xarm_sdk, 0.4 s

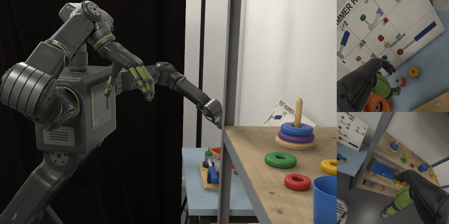R 270 -220 424, 0 0 -100, 100 -1 0, 96, tips 15 -12 123, 21 106 124, 4 106 125, -13 107 122, -28 104 102. L 536 377 58, 0 0 -100, -98 -18 0, 44, tips 16 -17 124, 24 -77 126, 7 -76 125, -10 -41 66, -22 -39 60. Base. Camera 591 -1173 636, -21 94 -25, 98 22 1
right.set_servo_cartesian([270.0, -220.2, 423.8, -179.9, -0.1, 89.3])
right.set_gripper_position(850)
right.move_thumb(15.0, -12.1, 123.1)
right.move_index(21.1, 105.7, 124.2)
right.move_middle(4.0, 106.3, 125.3)
right.move_ring(-12.5, 106.7, 121.6)
right.move_little(-28.2, 104.4, 102.2)
left.set_servo_cartesian([535.7, 377.3, 57.6, -179.8, 0.0, -79.8])
left.set_gripper_position(393)
left.move_thumb(15.5, -17.1, 124.5)
left.move_index(23.5, -76.6, 125.6)
left.move_middle(6.5, -76.5, 125.0)
left.move_ring(-9.7, -40.6, 65.8)
left.move_little(-21.5, -38.7, 59.8)
base.move(0.0, 0.0, 0.0)

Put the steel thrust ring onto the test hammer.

right.set_servo_cartesian([270.0, -220.1, 423.9, -179.9, -0.1, 89.4])
right.move_thumb(14.9, -12.0, 123.1)
right.move_ring(-12.6, 106.7, 121.6)
left.set_servo_cartesian([534.8, 377.7, 37.0, -179.8, 0.0, -79.8])
left.set_gripper_position(377)
left.move_thumb(15.0, -17.6, 124.5)
left.move_index(23.5, -76.1, 125.6)
left.move_middle(6.5, -75.5, 125.0)
left.move_ring(-9.7, -40.6, 65.5)
left.move_little(-21.4, -38.7, 59.9)
base.move(-0.1, 0.1, 0.0)
